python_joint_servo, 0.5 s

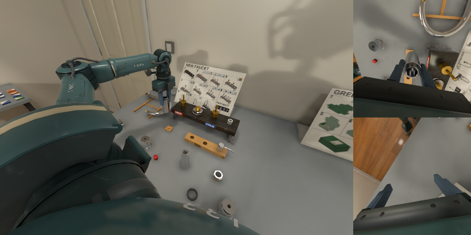R joints 139 55 -112 95 -62 106 -117, 418 -308 394, 0 1 -100, 42 91 1, 110. L joints 105 81 -103 91 -87 92 105, 414 503 187, -1 -1 -100, 100 9 -1, 40. Torso joints 455. Base. Head 47 40. Camera 87 63 532, 52 56 -64, 73 -68 0
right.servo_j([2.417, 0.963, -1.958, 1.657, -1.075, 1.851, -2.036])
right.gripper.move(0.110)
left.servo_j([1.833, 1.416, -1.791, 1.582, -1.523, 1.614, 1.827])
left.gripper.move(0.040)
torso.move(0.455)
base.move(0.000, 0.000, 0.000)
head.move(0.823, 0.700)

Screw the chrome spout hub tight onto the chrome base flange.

right.servo_j([2.417, 0.967, -1.959, 1.660, -1.076, 1.849, -2.036])
left.servo_j([1.834, 1.034, -1.805, 1.277, -1.435, 1.598, 2.333])
left.gripper.move(0.033)
torso.move(0.456)
head.move(0.821, 0.699)
